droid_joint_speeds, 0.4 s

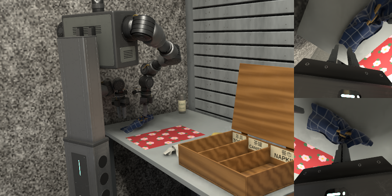R joints 66 -5 -110 71 -61 -14 55, 438 32 88, -3 8 -100, 94 34 0, 2. L joints -10 -5 -10 113 -36 -103 45, 329 132 91, 6 0 -100, 1 -100 0, 28. Torso joints 943. Base. Camera -1256 -1229 639, 79 58 -21, 58 -81 -6

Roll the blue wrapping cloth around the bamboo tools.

[0.00, 0.00, 0.00, 0.00, 0.00, 0.00, 0.00, 1.00, -0.03, 0.03, -0.10, -0.03, -0.12, 0.08, -0.17, 0.75, 0.000, 0.000, 0.000, 0.000]
